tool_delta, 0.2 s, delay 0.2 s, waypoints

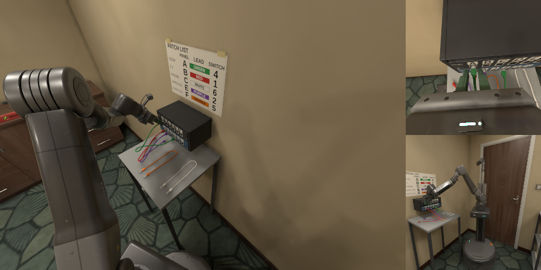R -242 517 682, 44 78 44, 71 0 -70, 21. Base. Head -67 42. Camera 718, 0 67 74, 100 0 0

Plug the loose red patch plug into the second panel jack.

R496493471500500501503 B500500500 E501500
